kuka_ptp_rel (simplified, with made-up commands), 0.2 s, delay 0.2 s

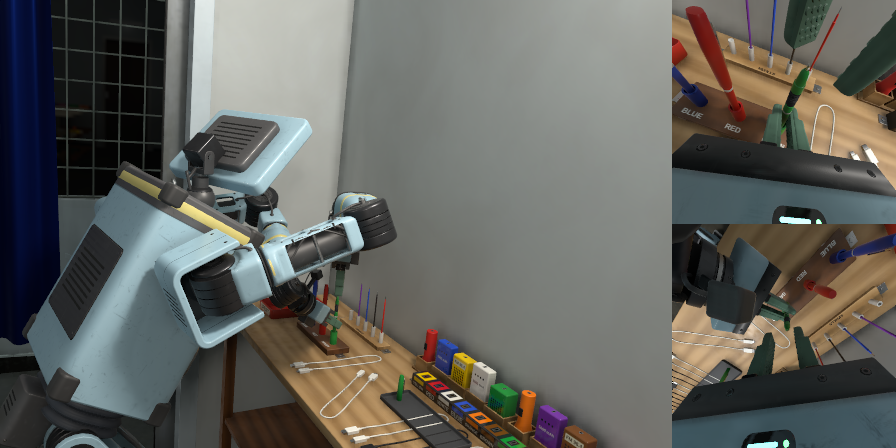R joints 142 16 -107 89 -67 80 107, 516 -42 179, 0 1 -100, 63 77 1, 28. L joints 131 -3 -121 109 41 -87 128, 518 -35 78, 83 4 -56, 4 -100 -1, 9. Torso joints 377. Base. Camera -399 -1254 678, 58 79 -21, 82 -57 9

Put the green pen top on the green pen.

R: PTP_REL {A1 0.22, A2 7.35, A3 0.65, A4 4.72, A5 -1.28, A6 1.66, A7 -24.35}
L: PTP_REL {A1 0.10, A2 0.08, A3 0.05, A4 0.14, A5 0.01, A6 -0.04, A7 0.01}
L: GRIP(0.0)
